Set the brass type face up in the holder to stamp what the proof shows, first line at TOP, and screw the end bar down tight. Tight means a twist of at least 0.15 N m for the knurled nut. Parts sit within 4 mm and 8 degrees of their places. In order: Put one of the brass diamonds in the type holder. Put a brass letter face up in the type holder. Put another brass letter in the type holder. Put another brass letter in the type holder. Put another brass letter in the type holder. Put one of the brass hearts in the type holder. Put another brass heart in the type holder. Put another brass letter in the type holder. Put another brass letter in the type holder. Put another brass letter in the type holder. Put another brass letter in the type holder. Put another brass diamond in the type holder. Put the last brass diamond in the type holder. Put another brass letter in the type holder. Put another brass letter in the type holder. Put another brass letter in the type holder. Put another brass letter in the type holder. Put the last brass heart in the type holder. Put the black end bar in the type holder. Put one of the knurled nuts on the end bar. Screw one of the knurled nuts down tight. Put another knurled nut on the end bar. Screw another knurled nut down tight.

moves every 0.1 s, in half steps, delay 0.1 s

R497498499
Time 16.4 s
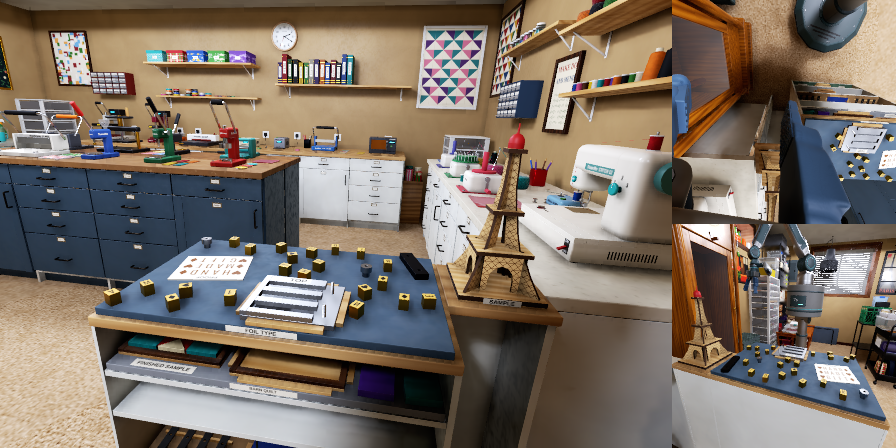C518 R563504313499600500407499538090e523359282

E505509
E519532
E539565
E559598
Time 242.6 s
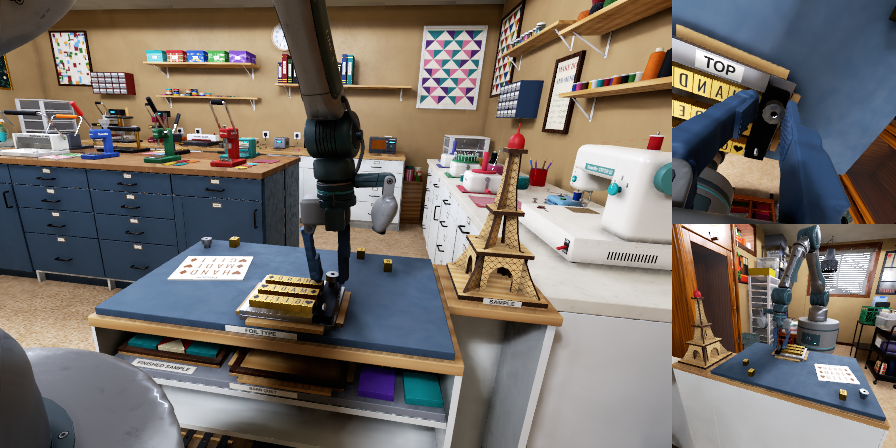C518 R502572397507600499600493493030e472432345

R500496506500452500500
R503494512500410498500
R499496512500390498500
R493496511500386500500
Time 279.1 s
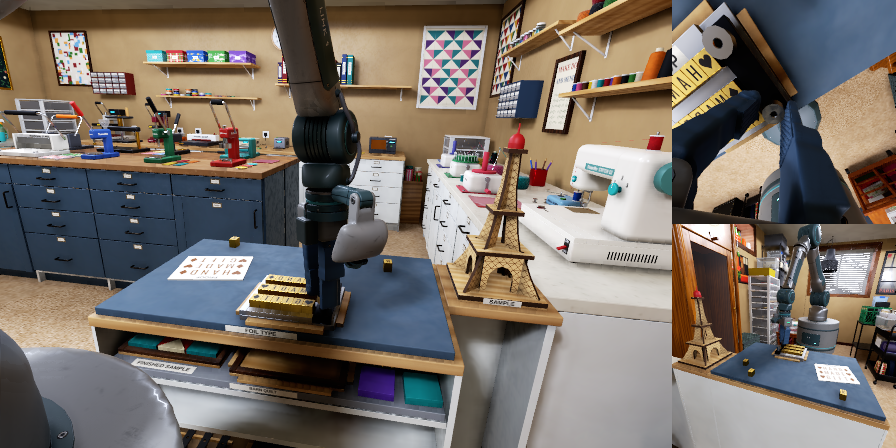C518 R498572375503600494552493415022e472425336

hold
hold
R496498495500528500500
R491498495500574500500
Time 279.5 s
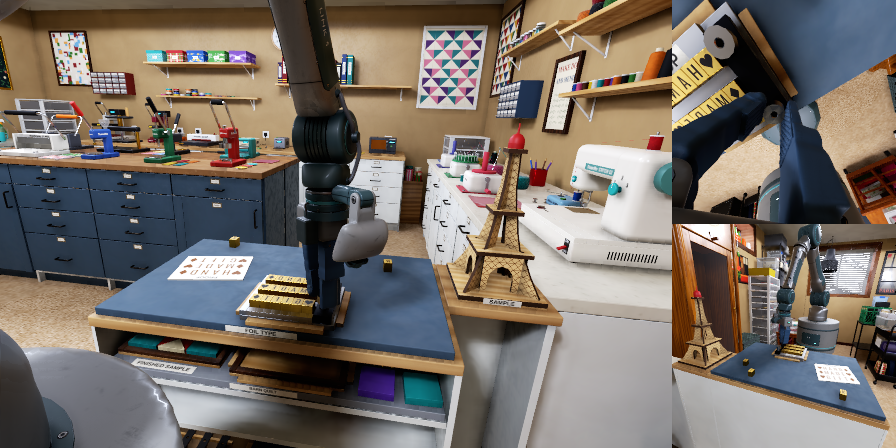C518 R498572375503600494552493415022e472426336

R488498496500608500500
R486498498502618501500
R486498501502620500500
R486498504500620502500
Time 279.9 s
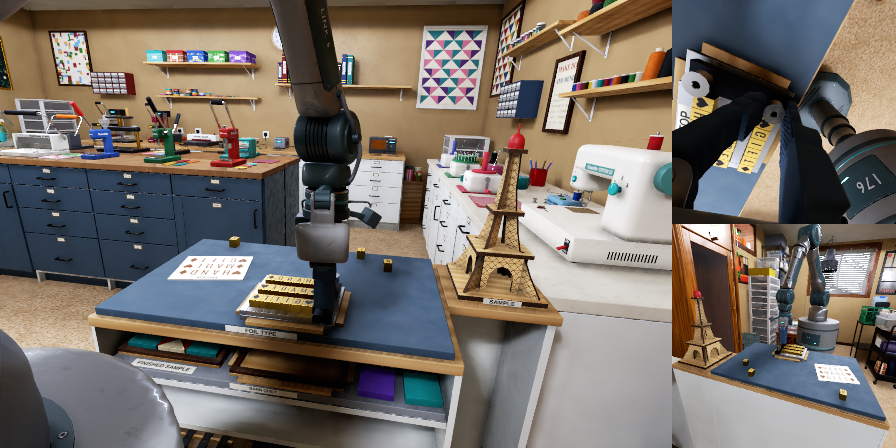C518 R496572375499600493486493401022e472426336

R489498506501618502500
R491498508501618502500
R493498510501620501500
R495498511502620501500
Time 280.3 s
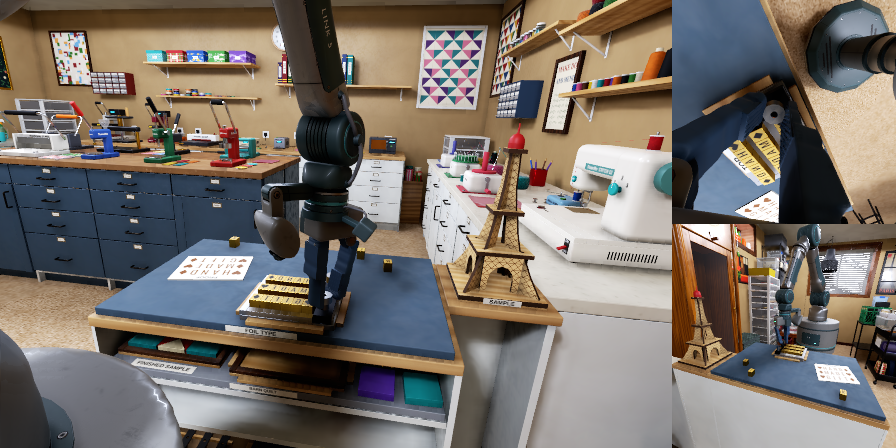C518 R494572376494600496415493448021e473426336

R499498510502620501500
R501498510502620502500
R503498510502620502500
R505498509501620502500
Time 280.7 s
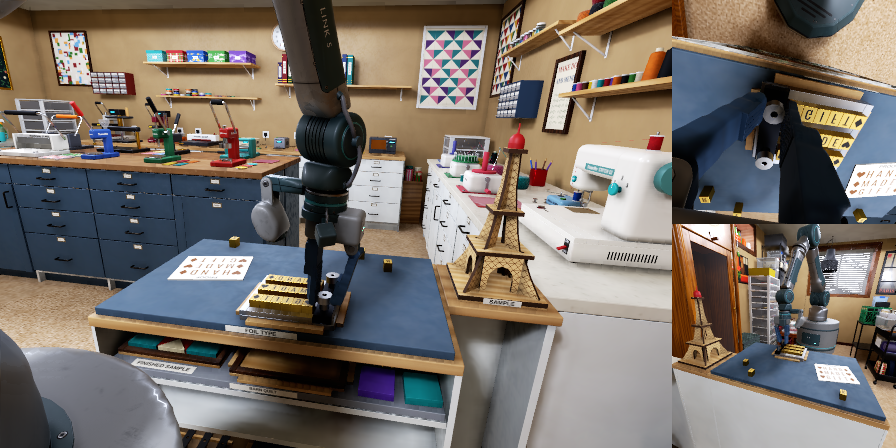C518 R493572379494600502406493534021e473425336

R507498507501620502500
R510498504501618501500
R511498502502618501500
R511498500502616501500
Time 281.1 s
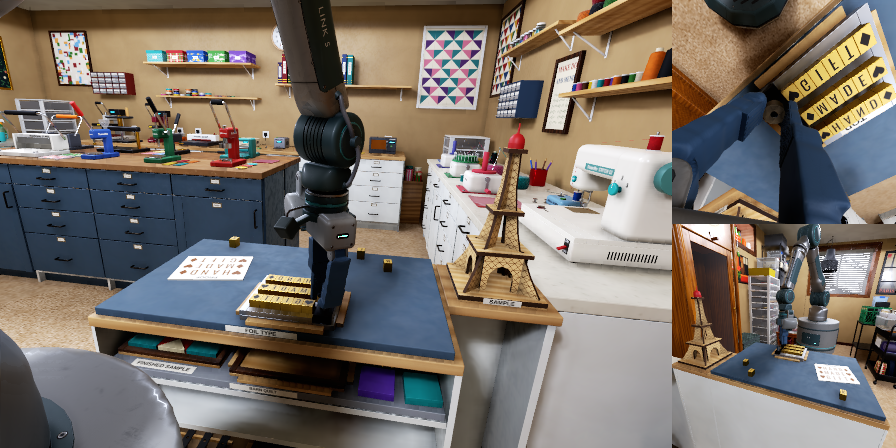C518 R495572381498600506467494594021e472425335

R510498497502614500500
R510498495502614500500
R508498493502614499500
R506498490502614499500
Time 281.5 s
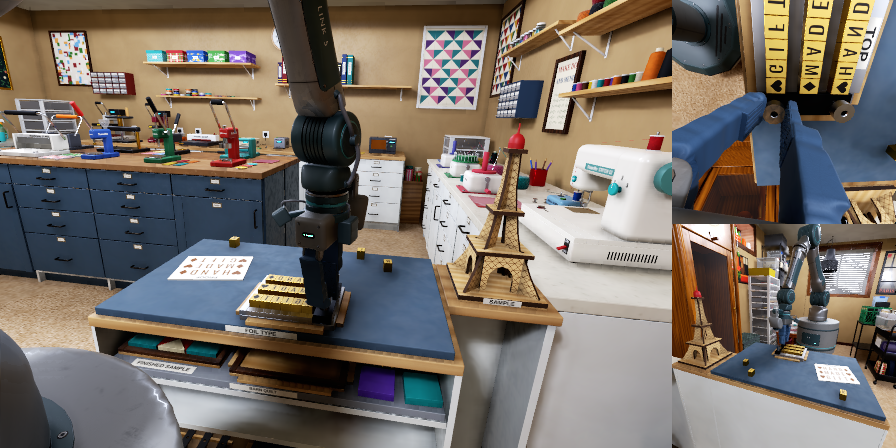C518 R498572380503600505550494587021e472425335

R505498488501616499500
R502498487501618498500
R501498487501604498500
R500498492500560500500
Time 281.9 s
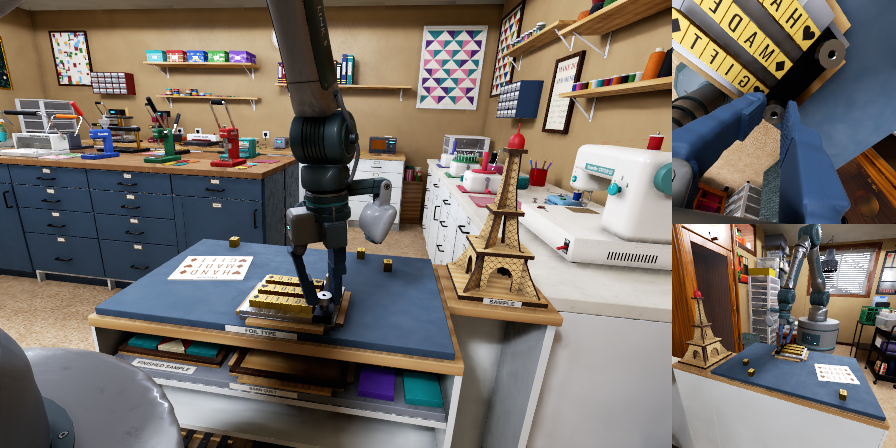C518 R499572378506600501598494519021e471425336

R498498496500520500500
hold
hold
R498498498500500500510
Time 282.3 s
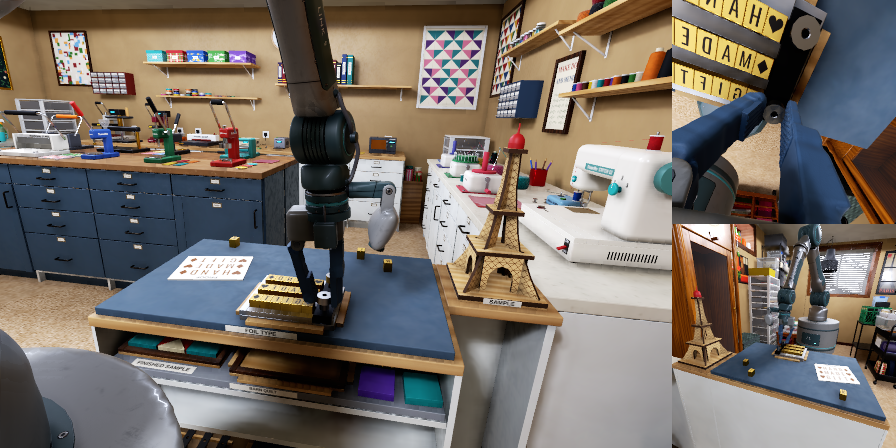C518 R499572378507600499599493492021e471425336

R498498498500500500507
hold
R498498498
R500498500500486500500
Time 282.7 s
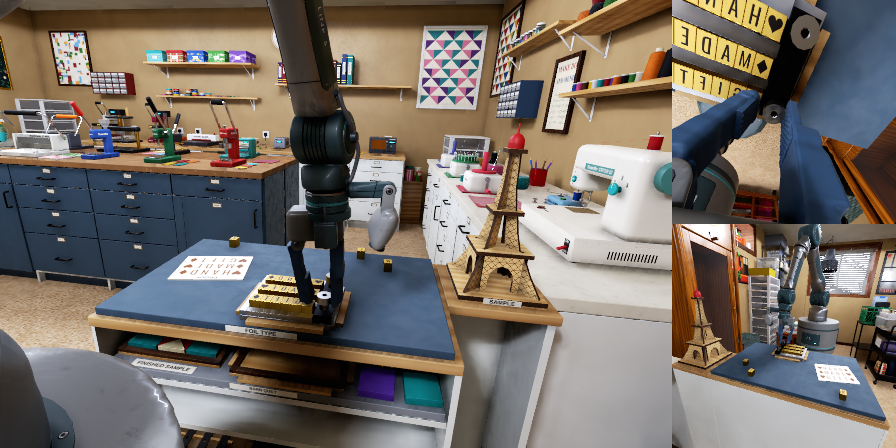C518 R499572378507600499599493492029e471425336

R502496506500444498500
R502496512500406498500
R497496512500388500500
R493496510500386500500
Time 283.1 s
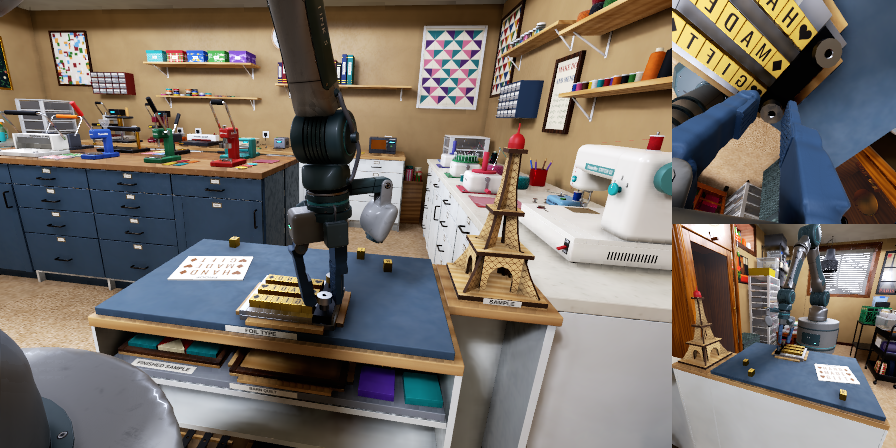C518 R500572379507600502592493539029e471425336

R490496510500386500500
R488498508500386500500
R485498504502386499500
R483498501502386499500
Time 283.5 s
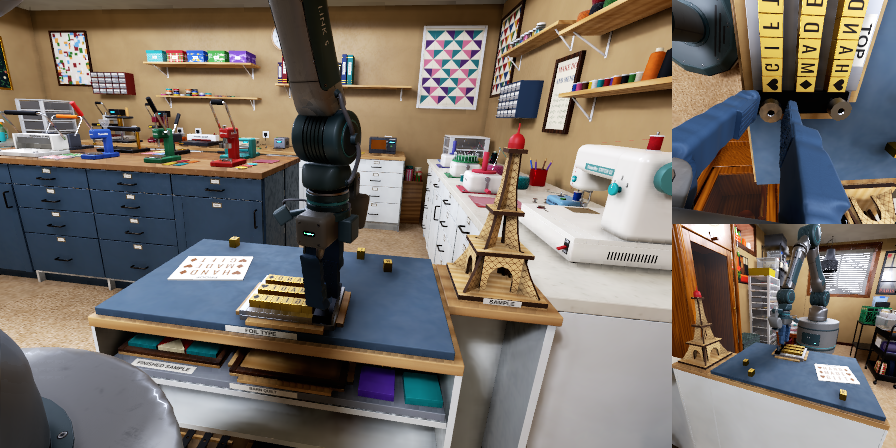C518 R497572381502600506531493595029e472425336

R483498498500386500500
R484498496500386500500
R487498493500386500500
R488498488498386499500
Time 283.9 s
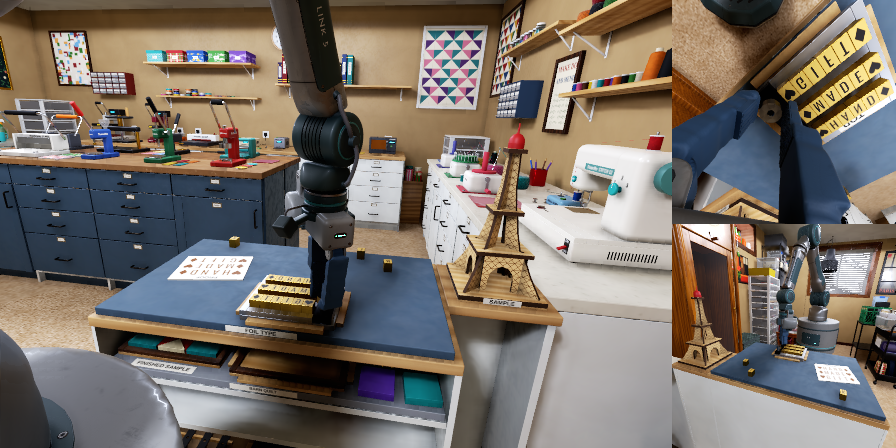C518 R494572381497600506450493586029e472425335

R489498487498386499500
R491498484500386500500
R496498484500386500500
R499498484500386500500
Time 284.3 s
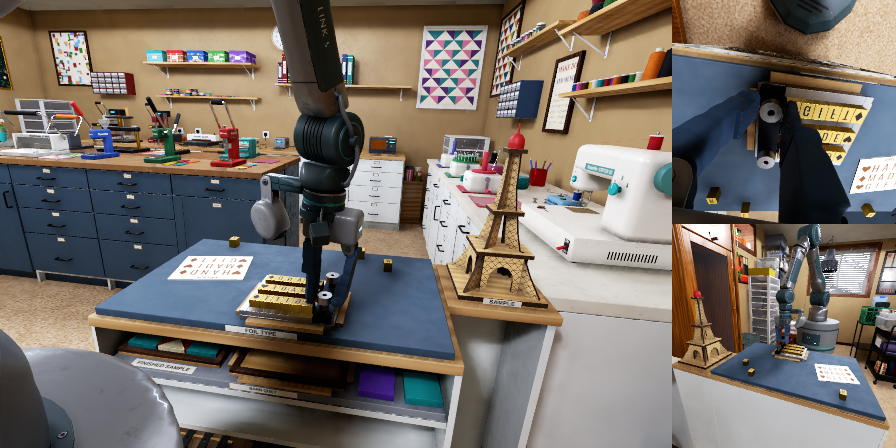C518 R492572378493600502402493520029e472425336

R500498484500386498500
R504498484498386498500
R507498485498386499500
R509498489498386499500
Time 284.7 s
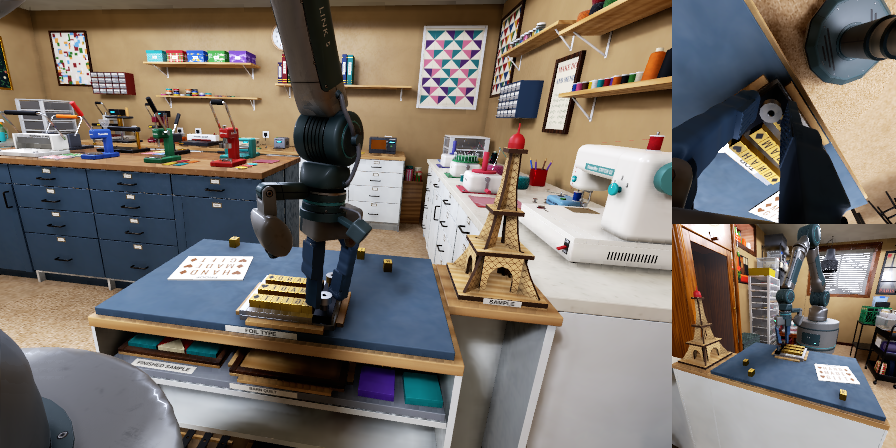C518 R493572375495600496421493440029e472425336

R511498491500386500500
R513496494500386500500
R516496496499388498500
R514498499500388498500
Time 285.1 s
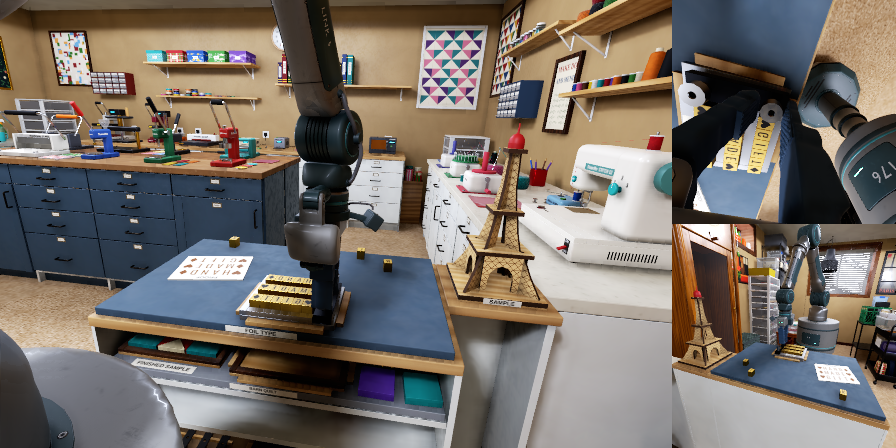C518 R496572374499600493493493401029e472425336

R510500506500386498500
R506500508500400498471
R502498505501444498500
R500498500500482500500
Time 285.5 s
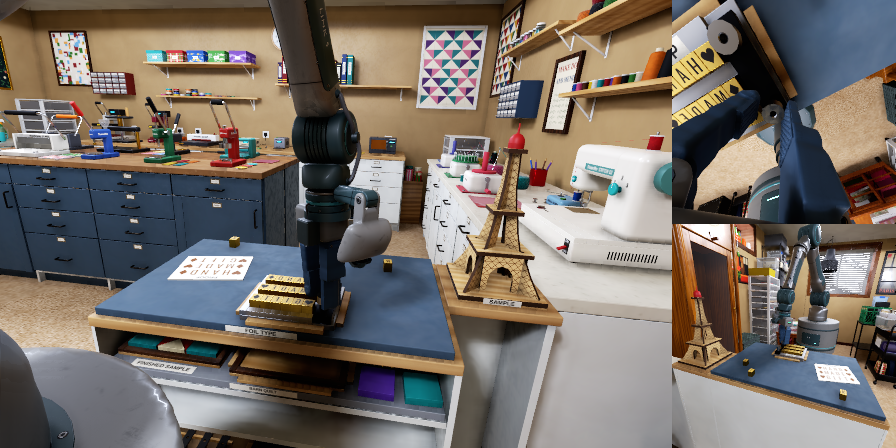C518 R498572375504600494563493423029e472426336

R498498499
hold
hold
R497498497501514498500
